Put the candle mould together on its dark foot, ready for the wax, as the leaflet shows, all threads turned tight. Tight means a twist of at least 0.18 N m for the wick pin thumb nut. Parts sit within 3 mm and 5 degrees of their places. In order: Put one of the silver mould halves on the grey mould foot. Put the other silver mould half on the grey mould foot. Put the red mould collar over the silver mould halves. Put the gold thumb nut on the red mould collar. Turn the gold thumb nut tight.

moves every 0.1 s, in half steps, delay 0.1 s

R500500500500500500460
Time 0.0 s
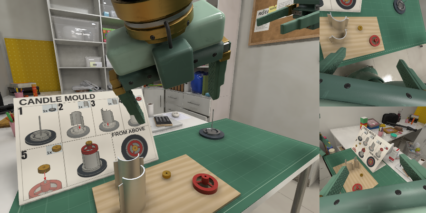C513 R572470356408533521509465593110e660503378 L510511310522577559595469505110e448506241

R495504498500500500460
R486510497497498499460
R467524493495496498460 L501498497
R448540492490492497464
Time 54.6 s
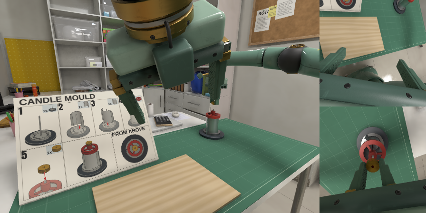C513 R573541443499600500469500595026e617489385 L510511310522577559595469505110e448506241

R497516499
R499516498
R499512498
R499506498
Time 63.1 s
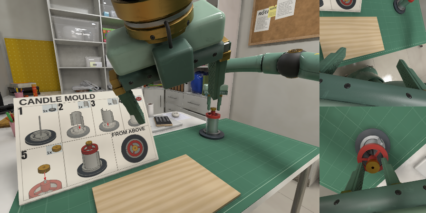C513 R573549443498600499401498512037e617492386 L510511310522577559595469505110e448506241

hold
R500500500500546500463
R500500500500592500500
R499500498500614500500
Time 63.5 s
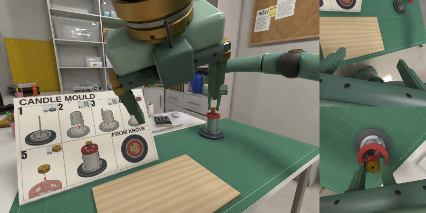C513 R573549443498600499405498532027e617492386 L510511310522577559595469505110e448506241

R501500497500614500500
R501500497500614500500
R501500497500616500500
R501500497500616500500
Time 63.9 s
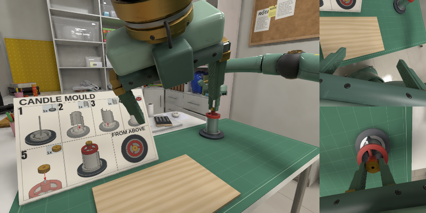C513 R573549443498600499459500591027e617493386 L510511310522577559595469505110e448506241

R501500497500614500500
R501500497500614500500
R501500497500614500500
R500500496500616500500
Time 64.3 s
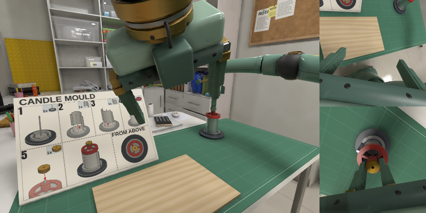C513 R573549443498600499540502592027e617494386 L510511310522577559595469505110e448506241

R500500496500616500500
R500500496500614500500
R500500496500614500500
R499500496500614500500
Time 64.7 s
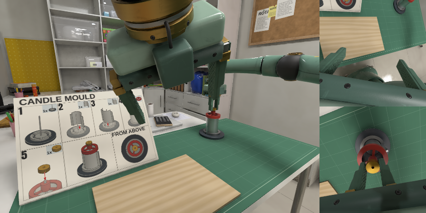C513 R573549443498600499595502533027e617495386 L510511310522577559595469505110e448506241

R499500496500614500500
R499500496500614500500
R499500496500614500500
R499500496500616500500
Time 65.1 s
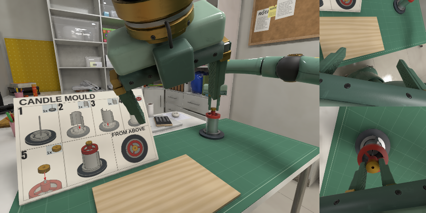C513 R573549443499600499588501453027e617496386 L511511310522577559595469505110e448506241

R499500496501614502500
R498502494501614502500
R498502494501614502500
R497502497499616503500
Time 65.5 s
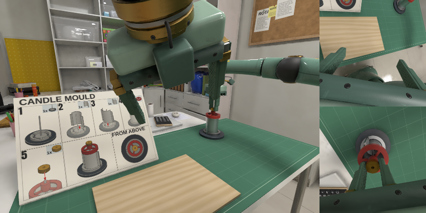C513 R573549443499600499525500403027e618497387 L511511310522577559595469505110e448506241

R497502497499614503500
R497502497500614500500
R497502497500614500500
R497502497501614502500
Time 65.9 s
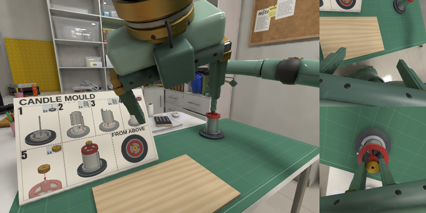C513 R573549443499600499445498416027e618498387 L511511310522577559595469505110e448506241

R497502497501606502500
R497502497501570502500
hold
R497502497498504501500
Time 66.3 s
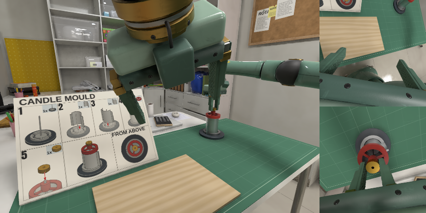C513 R573549443499600499407498463027e618500387 L511511310522577559595469505110e448506241

hold
hold
R500500500500500500500
hold
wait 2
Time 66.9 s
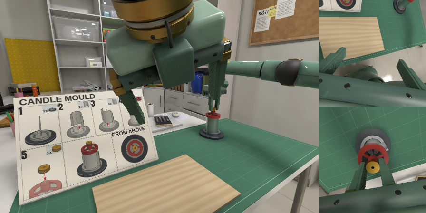C513 R573549443499600499407498464027e618500387 L511511310522577559595469505110e448506241

R500500500500500500500
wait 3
R500500500500490500510
R499500498500450500500
R497500497500410500500
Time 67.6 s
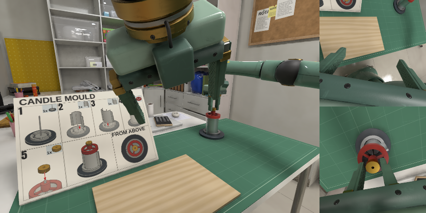C513 R573549443499600499409498459037e618500387 L510511310522577559595469505110e448506241

R499498496500390500500
R501498497498384501500
R502498499498384501500
R500500500500386500500
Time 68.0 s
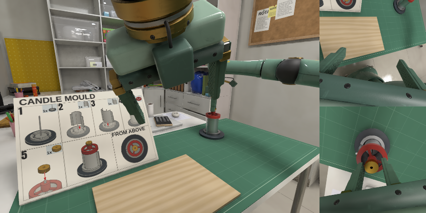C513 R573549443498600498465498406037e618498387 L510511310522577559595469505110e448506241

R500498500500386500500
R502498499500384500500
R502498499500384500500
R500498500500384500500
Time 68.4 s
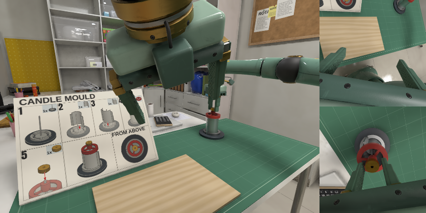C513 R573549443498600498536499407037e618497387 L510511310522577559595469505110e448506241

R500498500500386500500
R499498498500386500500
R502498499500384500500
R502498499500384500500
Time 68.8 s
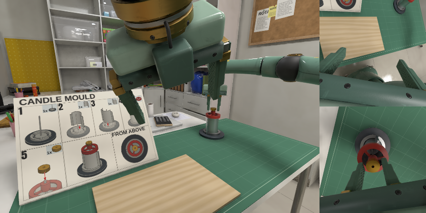C513 R572549443498600498596501473037e617496386 L510511310522577559595469505110e448506241

R500498500500384500500
R499498498500386500500
R499498498500384500500
R502498499500386500500
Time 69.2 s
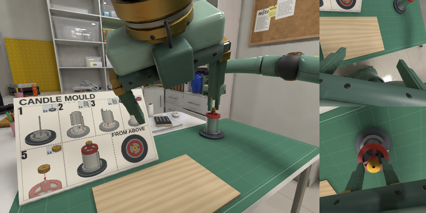C513 R572549443499600498585502553037e617495386 L510511310522577559595469505110e448506241

R502498499500384500500
R502498499500384500500
R500500500498386501500
R500498500500386500500
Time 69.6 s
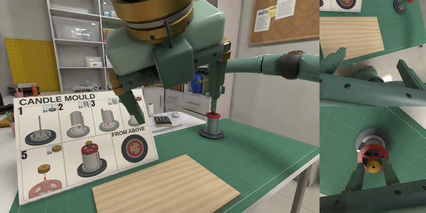C513 R573549443499600499517502598037e617494386 L510511310522577559595469505110e448506241

R499498498500386500500
R502498499500386500500
R502498499500384500500
R502498499500384500500
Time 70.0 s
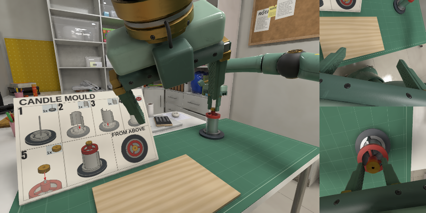C513 R572549443498600499440500580037e617493386 L510511310522577559595469505110e448506241

R501498497500384500500
R500498500499392498500
R500498500499430498500
hold
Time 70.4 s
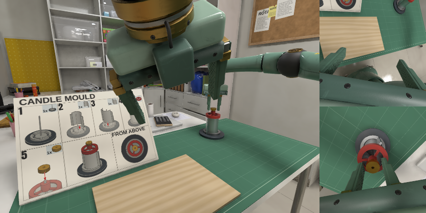C513 R572549443498600499401499514037e617492386 L511511310522577559595469505110e448506241

hold
hold
R501500497500546500463
R501500497500592500500
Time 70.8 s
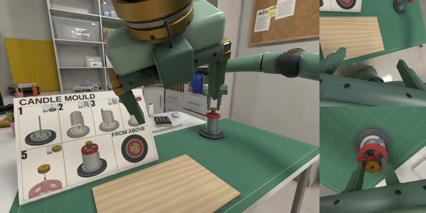C513 R572549443498600499401499512036e617492386 L510511310522577559595469505110e448506241

R499500498501614502500
R499500498501616502500
R499500498501616502500
R499500498501616502500
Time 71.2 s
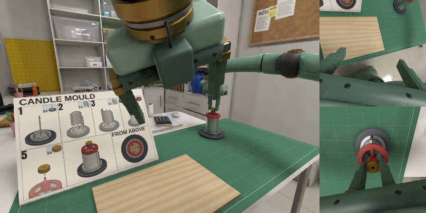C513 R572549443499600499440500580027e617492386 L510511310522577559595469505110e448506241

R499500498501616502500
R501500497500616500500
R501500497500614500500
R500500496500614500500
